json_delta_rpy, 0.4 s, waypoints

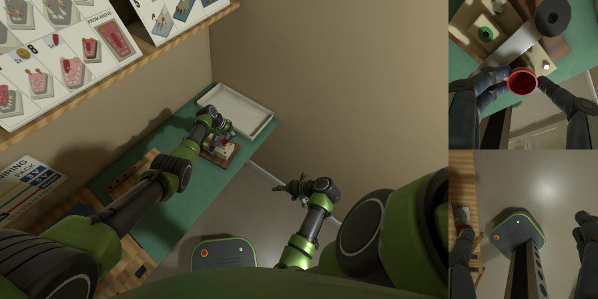R 326 -332 107, 6 -4 -100, -54 -84 0, 126, tips 0 -75 146, 12 74 147, -12 74 147. L 642 -56 126, -4 -2 -100, 15 -99 1, 32, tips 0 25 145, 12 -24 147, -12 -24 146. Base. Camera 100 -7 970, 50 -5 -86, -9 -100 0

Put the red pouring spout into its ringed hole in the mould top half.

{"right": {"position": {"x": 0.0, "y": -0.1, "z": 0.0}}, "left": {"position": {"x": 0.0, "y": -0.1, "z": -0.7}, "grip": 0.39, "thumb": {"thumb_x": 0.0, "thumb_y": 8.2, "thumb_z": 0.0}, "index": {"index_x": 0.0, "index_y": -10.9, "index_z": -0.1}, "middle": {"middle_x": 0.0, "middle_y": -8.2, "middle_z": 0.0}}, "base": {"forward": 0.1, "left": 0.0, "turn_left": 0.0}}
